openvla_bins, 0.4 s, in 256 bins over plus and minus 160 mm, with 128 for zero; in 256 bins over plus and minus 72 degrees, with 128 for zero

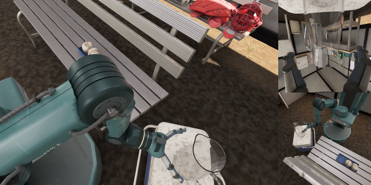R 145 201 469, 92 36 16, 21 -78 59, 106, tips 0 -78 113, 10 76 114, -10 77 115. Camera 982, 8 -58 -81

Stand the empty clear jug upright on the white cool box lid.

98 110 114 128 128 128 255 128 128 128 128 128 128 128 128 128
